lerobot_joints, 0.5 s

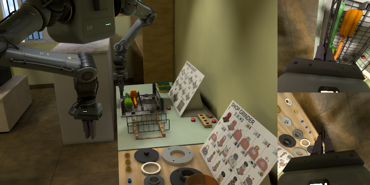R joints 39 72 -74 131 -73 -32 32, 250 -313 251, 0 0 -100, -94 -34 1, 12. L joints -3 80 -124 106 40 -23 25, -141 457 132, 0 0 -100, 81 59 1, 8. Torso joints 616. Base. Camera 895 -990 742, -50 80 -34, 86 51 -4
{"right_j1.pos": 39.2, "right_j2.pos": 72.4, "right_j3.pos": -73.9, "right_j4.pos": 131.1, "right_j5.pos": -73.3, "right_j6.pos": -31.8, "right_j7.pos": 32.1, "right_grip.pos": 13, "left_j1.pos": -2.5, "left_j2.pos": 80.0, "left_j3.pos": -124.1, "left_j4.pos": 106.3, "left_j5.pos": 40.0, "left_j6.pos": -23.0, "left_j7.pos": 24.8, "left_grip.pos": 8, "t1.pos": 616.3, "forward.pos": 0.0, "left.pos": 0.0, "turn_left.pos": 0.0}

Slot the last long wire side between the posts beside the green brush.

{"right_j1.pos": 39.2, "right_j2.pos": 72.4, "right_j3.pos": -73.9, "right_j4.pos": 131.1, "right_j5.pos": -73.3, "right_j6.pos": -31.8, "right_j7.pos": 32.1, "right_grip.pos": 13, "left_j1.pos": -2.3, "left_j2.pos": 78.6, "left_j3.pos": -123.4, "left_j4.pos": 104.5, "left_j5.pos": 38.6, "left_j6.pos": -22.7, "left_j7.pos": 26.7, "left_grip.pos": 0, "t1.pos": 616.3, "forward.pos": 0.0, "left.pos": 0.1, "turn_left.pos": 0.0}
